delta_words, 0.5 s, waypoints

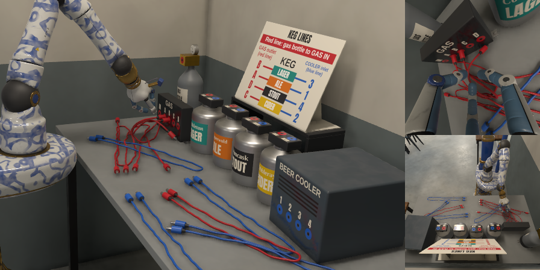R -164 579 1916, 37 76 54, -34 65 -68, 22, tips 0 -19 147, 16 10 146, -16 9 147. Base. Camera 1478, 2 33 94, 100 -6 0

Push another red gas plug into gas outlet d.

R right 26 down 32 near 12 tipaway 22 cw 17 tipleft 14 close 1t500500500i500500500m500500500 B500500500
